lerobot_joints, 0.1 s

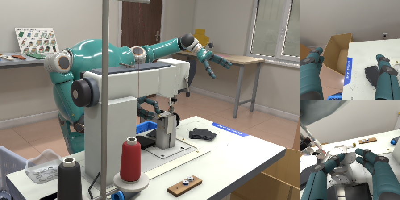R joints 41 -8 -24 128 -29 -78 116, 540 -23 173, 93 12 -34, 6 -98 -18, 26, tips 0 -22 145, 12 21 146, -12 22 147. L joints 83 104 -38 125 -121 74 -38, 564 393 330, 80 25 -55, 11 -96 -27, 126, tips 0 75 145, 12 -74 147, -12 -74 147. Torso joints 397. Base. Camera 1416 -832 586, -71 64 -29, 65 76 6
{"right_j1.pos": 41.4, "right_j2.pos": -7.5, "right_j3.pos": -23.5, "right_j4.pos": 128.3, "right_j5.pos": -28.7, "right_j6.pos": -78.4, "right_j7.pos": 116.2, "right_grip.pos": 21, "right_thumb_x.pos": 0.0, "right_thumb_y.pos": -22.1, "right_thumb_z.pos": 145.4, "right_index_x.pos": 11.5, "right_index_y.pos": 20.8, "right_index_z.pos": 146.4, "right_middle_x.pos": -11.5, "right_middle_y.pos": 22.1, "right_middle_z.pos": 147.0, "left_j1.pos": 82.8, "left_j2.pos": 104.0, "left_j3.pos": -38.4, "left_j4.pos": 125.3, "left_j5.pos": -121.0, "left_j6.pos": 73.8, "left_j7.pos": -37.7, "left_grip.pos": 100, "left_thumb_x.pos": 0.0, "left_thumb_y.pos": 75.1, "left_thumb_z.pos": 145.4, "left_index_x.pos": 11.5, "left_index_y.pos": -74.0, "left_index_z.pos": 146.6, "left_middle_x.pos": -11.5, "left_middle_y.pos": -74.0, "left_middle_z.pos": 146.6, "t1.pos": 397.0, "forward.pos": 0.0, "left.pos": 0.0, "turn_left.pos": 0.0}

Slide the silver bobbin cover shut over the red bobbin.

{"right_j1.pos": 41.9, "right_j2.pos": -8.9, "right_j3.pos": -25.2, "right_j4.pos": 126.4, "right_j5.pos": -30.8, "right_j6.pos": -78.0, "right_j7.pos": 117.3, "right_grip.pos": 21, "right_thumb_x.pos": 0.0, "right_thumb_y.pos": -22.3, "right_thumb_z.pos": 145.4, "right_index_x.pos": 11.5, "right_index_y.pos": 21.6, "right_index_z.pos": 146.4, "right_middle_x.pos": -11.5, "right_middle_y.pos": 21.4, "right_middle_z.pos": 146.9, "left_j1.pos": 82.7, "left_j2.pos": 104.0, "left_j3.pos": -38.5, "left_j4.pos": 125.3, "left_j5.pos": -121.1, "left_j6.pos": 73.7, "left_j7.pos": -37.6, "left_grip.pos": 100, "left_thumb_x.pos": 0.0, "left_thumb_y.pos": 75.1, "left_thumb_z.pos": 145.4, "left_index_x.pos": 11.5, "left_index_y.pos": -74.0, "left_index_z.pos": 146.6, "left_middle_x.pos": -11.5, "left_middle_y.pos": -74.0, "left_middle_z.pos": 146.6, "t1.pos": 397.6, "forward.pos": 0.1, "left.pos": 0.0, "turn_left.pos": 0.0}
